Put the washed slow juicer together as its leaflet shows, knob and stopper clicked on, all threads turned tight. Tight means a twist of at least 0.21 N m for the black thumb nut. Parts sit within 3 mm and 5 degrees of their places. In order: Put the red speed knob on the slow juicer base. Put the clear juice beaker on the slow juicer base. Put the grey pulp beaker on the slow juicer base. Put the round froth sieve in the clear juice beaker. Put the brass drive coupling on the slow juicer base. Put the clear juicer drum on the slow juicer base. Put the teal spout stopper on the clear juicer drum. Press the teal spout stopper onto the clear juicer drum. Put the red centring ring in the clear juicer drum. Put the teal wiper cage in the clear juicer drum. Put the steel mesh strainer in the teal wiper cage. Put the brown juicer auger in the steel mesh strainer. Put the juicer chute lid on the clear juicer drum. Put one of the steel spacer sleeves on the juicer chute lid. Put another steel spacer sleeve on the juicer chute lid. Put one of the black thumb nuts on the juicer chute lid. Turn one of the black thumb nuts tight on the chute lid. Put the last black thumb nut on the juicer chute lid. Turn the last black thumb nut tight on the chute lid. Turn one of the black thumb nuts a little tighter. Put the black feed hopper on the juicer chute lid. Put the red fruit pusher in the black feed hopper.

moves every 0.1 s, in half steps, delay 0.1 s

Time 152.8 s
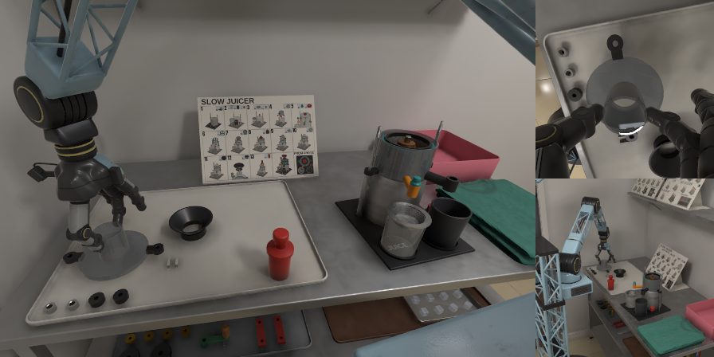C531 R420601362500600500503500600052t500461675i530595676m500537678r470595676e500459323

R592440524
R597438527499498498500
R597436527
R595436528499498498500
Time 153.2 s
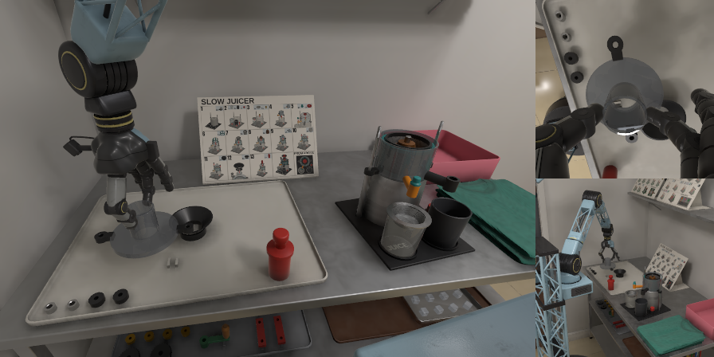C531 R439589367500600500503500600052t500461675i530595676m500537678r470595676e514446324

R595436530
R595438530498498499500
R595438528
R595438528499498498500
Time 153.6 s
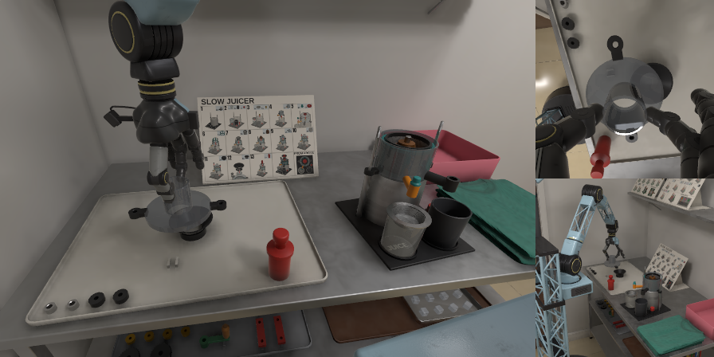C531 R458577373499600499501501600052t500461675i530595676m500537678r470595676e529434322

R595436528
R595438528
R597440527499498498500
R597442527
